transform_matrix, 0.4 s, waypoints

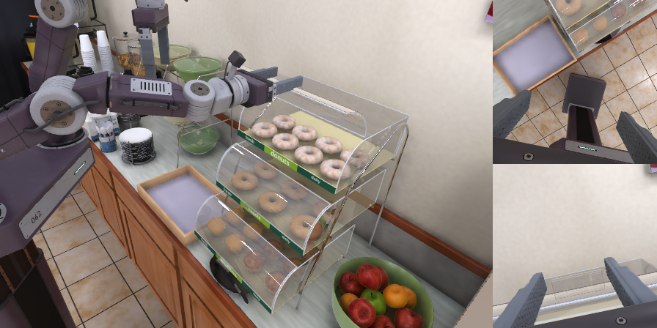R 719 170 1588, 71 71 0, 71 -71 0, 76. L 389 188 1588, 0 0 -100, 0 -100 0, 110. Camera 683 -649 1866, -5 83 -56, 100 9 3
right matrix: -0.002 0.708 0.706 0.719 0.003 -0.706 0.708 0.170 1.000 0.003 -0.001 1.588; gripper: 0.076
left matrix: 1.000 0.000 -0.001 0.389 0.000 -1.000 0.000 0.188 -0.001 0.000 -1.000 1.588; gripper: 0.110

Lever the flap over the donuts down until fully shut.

right matrix: 0.006 0.708 0.706 0.720 0.001 -0.706 0.708 0.170 1.000 -0.004 -0.004 1.587; gripper: 0.051
left matrix: 1.000 0.000 -0.001 0.390 0.000 -1.000 0.000 0.188 -0.001 0.000 -1.000 1.588
